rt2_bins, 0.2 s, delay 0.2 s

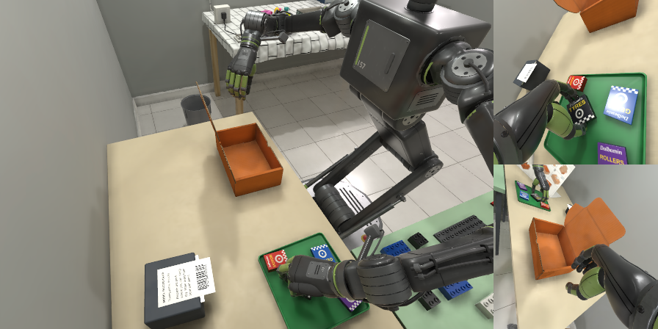R 436 -170 954, 9 11 -99, 65 75 14, 30, tips 15 24 125, 21 69 125, 4 69 126, -12 70 122, -27 72 109. L 489 402 798, 0 0 -100, -70 71 0, 51, tips 15 -13 124, 24 -79 125, 6 -80 125, -10 -40 61, -21 -40 55. Base. Camera 683 554 1415, -23 -65 -73, -94 33 1

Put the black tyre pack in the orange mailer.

0 128 128 128 128 128 128 175 128 128 128 128 128 128 128 128 128 128 128 128 128 128 128 128 122 147 129 129 130 159 128 128 128 128 128 128 128 128 128 128 127 127 128 127 127 128 128 128
